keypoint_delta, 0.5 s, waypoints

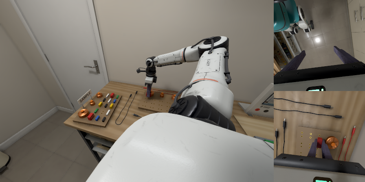R 93 436 577, 0 100 1, 30 0 96, 19. L -324 214 -299, 0 100 0, -44 0 -90, 128. Base. Head -64 35. Camera 1357, 0 57 82, 100 0 0

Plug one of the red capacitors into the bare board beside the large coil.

R487516502505500517495500482 L500500500 B500500500 E500500
